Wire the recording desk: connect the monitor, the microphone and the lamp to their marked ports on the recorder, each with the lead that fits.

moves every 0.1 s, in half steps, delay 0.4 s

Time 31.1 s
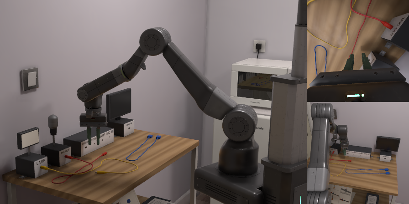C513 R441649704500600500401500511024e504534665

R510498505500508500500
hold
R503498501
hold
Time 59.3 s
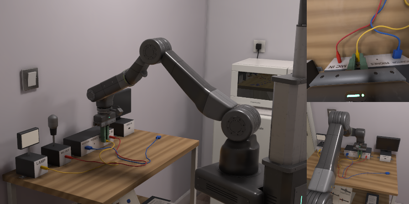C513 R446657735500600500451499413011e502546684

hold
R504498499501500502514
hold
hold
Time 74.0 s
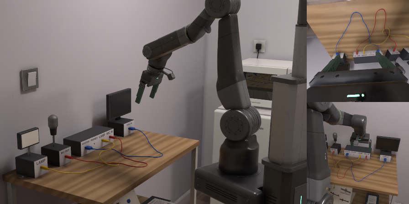C513 R491604721471594517450500413110e562501653

hold
hold
hold
hold
hold
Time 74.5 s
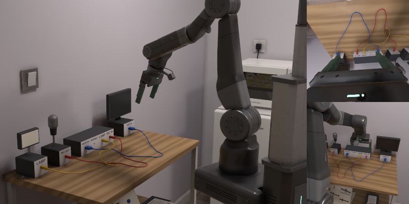C513 R491605721471594517450500413110e562501653

hold
hold
hold
hold
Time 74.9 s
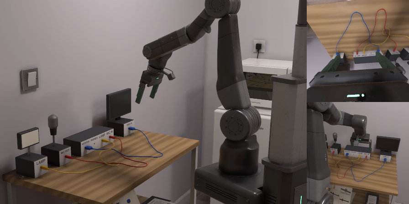C513 R491605721471594517450500413110e562501653

hold
hold
hold
hold
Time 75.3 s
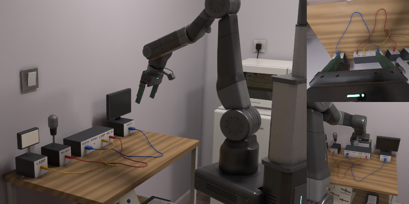C513 R491605721471594517450500413110e562501653

done
